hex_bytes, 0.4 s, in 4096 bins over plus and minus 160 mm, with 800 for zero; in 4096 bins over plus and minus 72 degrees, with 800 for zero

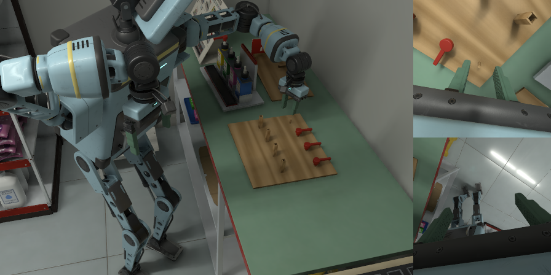R -140 662 747, 0 100 0, -56 0 -83, 110. L 323 993 1282, -4 100 -1, -62 -2 78, 41. Base. Camera 1091, 0 67 75, 100 0 0

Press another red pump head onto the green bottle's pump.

8008008008008008000008604A18E77F9809A7CA03800800800
